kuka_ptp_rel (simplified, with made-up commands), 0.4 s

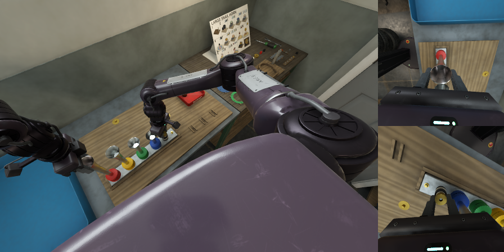R joints 69 29 -95 86 -73 -18 107, 463 -111 95, 0 0 -100, -62 79 0, 27. L joints 119 42 -127 119 -65 10 -106, 418 185 260, 0 0 -100, 100 2 0, 49. Torso joints 908. Camera 113 -36 752, 41 -28 -87, -55 -83 0

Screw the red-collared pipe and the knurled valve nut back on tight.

R: PTP_REL {A1 -1.74, A2 0.63, A3 2.70, A4 0.39, A5 -1.15, A6 -1.73, A7 43.98}
R: GRIP(0.5)
L: PTP_REL {A1 2.75, A2 -1.43, A3 -3.14, A4 0.41, A5 2.69, A6 1.15, A7 -34.59}
L: GRIP(39.2)
SET_torso({t1 -1.8})
